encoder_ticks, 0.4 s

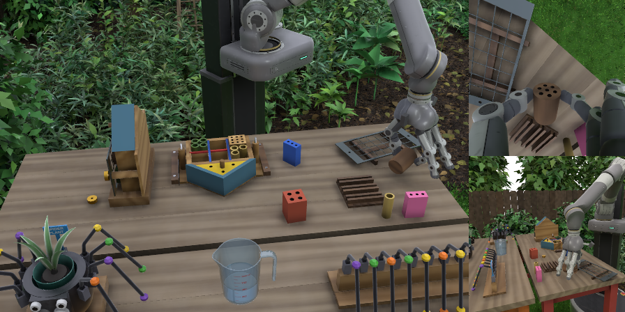R joints -32 50 -41 96 26 59 -43, 640 27 68, 0 1 -100, 100 1 0, 45, tips 0 -36 176, 30 110 169, 0 33 178, -30 102 173. Torso joints 764. Base. Camera 1219 -1091 863, -64 53 -56, 65 76 -4
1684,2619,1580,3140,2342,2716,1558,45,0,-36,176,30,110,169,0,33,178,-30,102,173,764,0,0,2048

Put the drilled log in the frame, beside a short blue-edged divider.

1675,2616,1561,3138,2340,2737,1547,31,0,-33,176,30,116,164,0,27,177,-30,109,169,764,0,0,2048
